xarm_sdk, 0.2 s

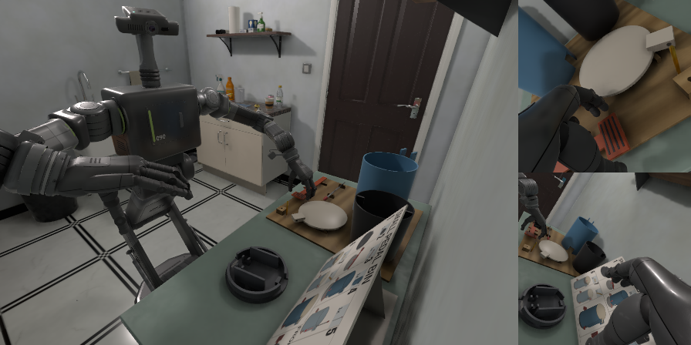R 509 -313 1141, 17 39 -91, 37 83 42, 96, tips 15 -12 123, 21 106 124, 4 106 125, -13 107 122, -28 104 102. L 452 318 857, 0 0 -100, -100 5 0, 75, tips 15 -2 125, 24 -92 126, 6 -92 125, -10 -40 66, -21 -39 59. Base. Camera 871 -477 1383, -56 70 -44, 78 63 1
right.set_servo_cartesian([509.3, -313.0, 1140.5, 155.1, 0.0, 156.1])
right.set_gripper_position(850)
right.move_thumb(15.0, -12.1, 123.1)
right.move_index(21.1, 105.7, 124.2)
right.move_middle(4.0, 106.4, 125.3)
right.move_ring(-12.5, 106.7, 121.6)
right.move_little(-28.1, 104.4, 102.2)
left.set_servo_cartesian([452.1, 318.4, 857.1, -179.9, -0.1, -92.9])
left.set_gripper_position(664)
left.move_thumb(15.0, -1.7, 124.6)
left.move_index(23.9, -91.7, 125.7)
left.move_middle(6.0, -91.7, 125.3)
left.move_ring(-9.8, -40.2, 66.4)
left.move_little(-21.3, -38.8, 59.2)
base.move(0.0, 0.0, 0.0)

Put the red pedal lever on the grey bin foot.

right.set_servo_cartesian([509.3, -312.9, 1140.5, 155.0, 0.0, 156.2])
right.move_thumb(14.9, -12.0, 123.1)
right.move_index(21.1, 105.6, 124.3)
right.move_ring(-12.6, 106.7, 121.6)
left.set_servo_cartesian([451.7, 317.9, 849.6, -179.8, -0.1, -92.8])
left.set_gripper_position(663)
left.move_thumb(15.2, -2.1, 124.8)
left.move_index(23.8, -91.9, 125.6)
left.move_middle(6.8, -92.0, 125.3)
left.move_ring(-10.3, -40.5, 66.0)
left.move_little(-20.7, -38.9, 59.9)
